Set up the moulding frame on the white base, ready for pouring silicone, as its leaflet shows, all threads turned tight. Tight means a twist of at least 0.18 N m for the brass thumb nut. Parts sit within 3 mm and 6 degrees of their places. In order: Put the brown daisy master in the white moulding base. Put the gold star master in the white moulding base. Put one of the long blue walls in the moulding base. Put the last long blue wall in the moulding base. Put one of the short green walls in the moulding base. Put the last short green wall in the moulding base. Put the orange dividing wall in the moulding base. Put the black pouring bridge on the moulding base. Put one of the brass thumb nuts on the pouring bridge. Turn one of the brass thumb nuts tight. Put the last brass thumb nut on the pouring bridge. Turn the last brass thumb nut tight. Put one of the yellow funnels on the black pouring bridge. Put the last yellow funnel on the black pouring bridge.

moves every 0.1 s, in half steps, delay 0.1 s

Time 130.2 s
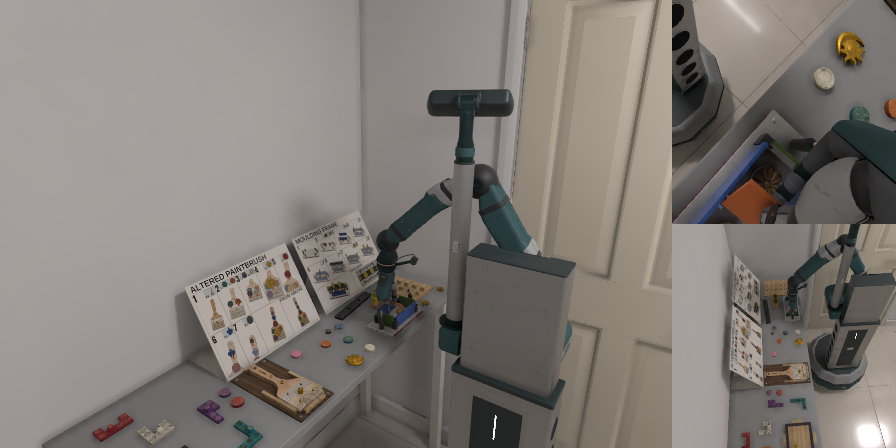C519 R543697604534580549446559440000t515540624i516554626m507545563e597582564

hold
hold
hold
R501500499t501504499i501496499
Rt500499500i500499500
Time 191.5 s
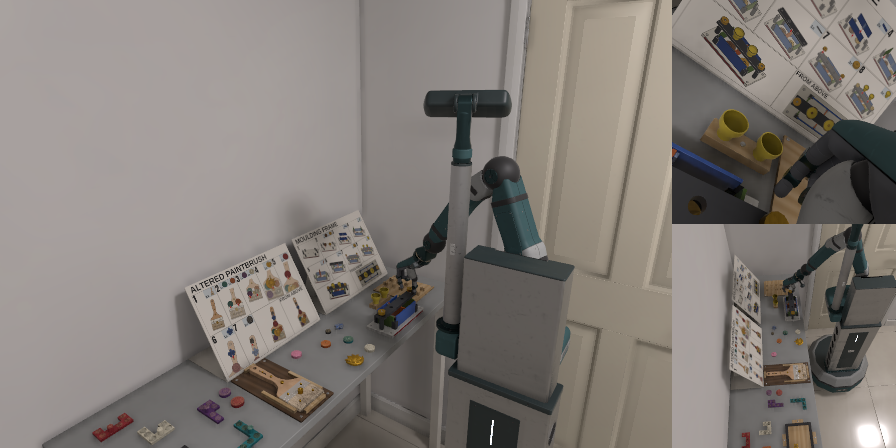C519 R556696629500600500439500579022t514519625i515568625m506543574e611577563

R524500459t502505500
R538500468501504501500t498500500
R537500496500508500500t497498500
R529500522499510499500
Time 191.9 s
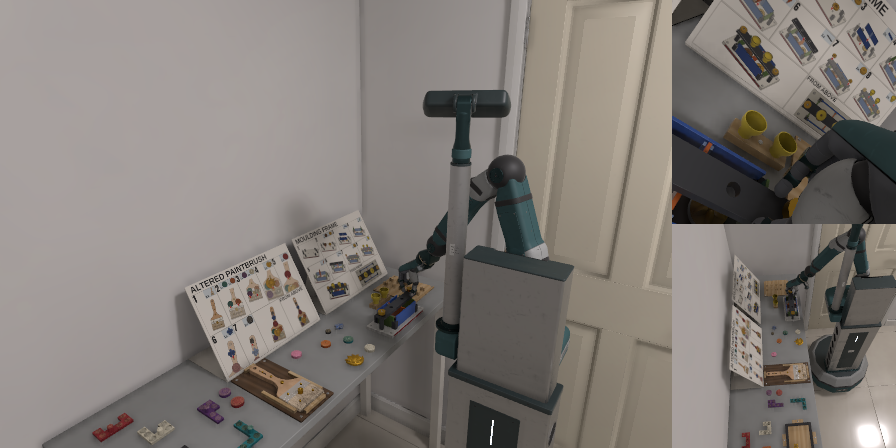C519 R561696622500600500439499579014t517527624i515568625m506543574e615575559

R535500530499512499500t499499500
R548502532500514500500i498499500
R537502534500510500500i498490499
R507500540500506500500i499489498
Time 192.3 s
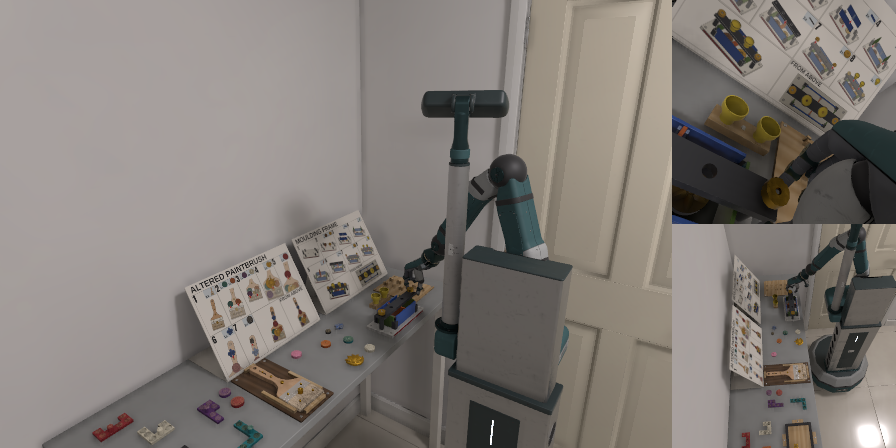C519 R567697628500600500446500584018t516526624i515573626m506543574e616575561

R477500543500500500500i499496499
R463502534500496500500i500499500
R467500503500492500500i500501500
R471498478500490500500
